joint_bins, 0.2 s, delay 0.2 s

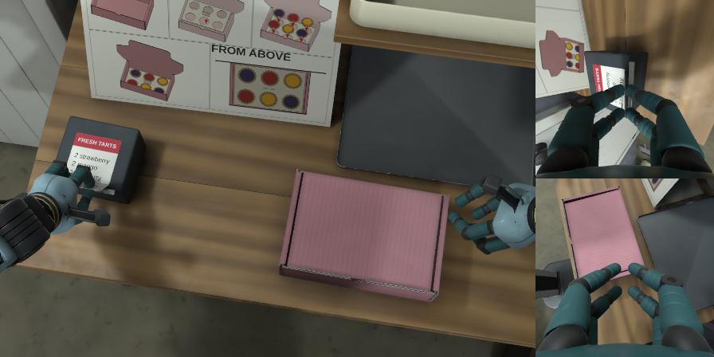R joints 35 31 -32 82 70 -79 35, 546 -139 154, 12 56 -82, 98 -22 0, 8, tips 18 -12 132, 19 12 131, -19 12 131, -19 -12 131. L joints 29 86 -64 104 48 -27 44, 475 448 105, 57 2 -82, -82 -1 -57, 0, tips 18 7 131, 19 -7 130, -19 -7 130, -19 8 131. Torso joints 820. Base. Camera 168 51 1255, 32 9 -94, 23 -97 -2

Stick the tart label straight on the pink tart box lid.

128 128 128 128 128 128 128 19 128 128 128 128 128 128 128 128 128 128 128 128 131 130 131 130 137 123 121 1 128 127 128 128 128 128 128 128 128 128 126 127 128 128 128 128
